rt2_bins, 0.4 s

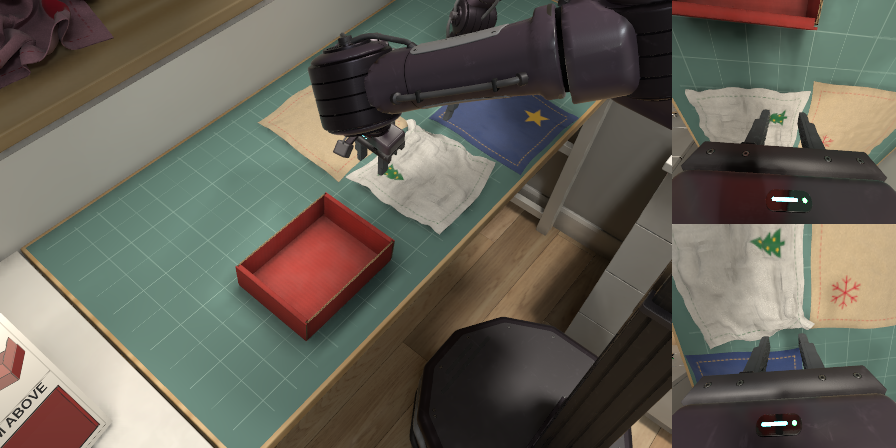R 468 -121 81, 7 18 -98, 100 1 7, 41. L 469 90 84, 7 -18 -98, 100 0 7, 40. Base. Camera -25 783 979, 39 -47 -79, -74 -67 3

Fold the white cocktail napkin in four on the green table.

0 108 132 113 103 136 135 160 104 123 115 150 137 137 161 128 128 128
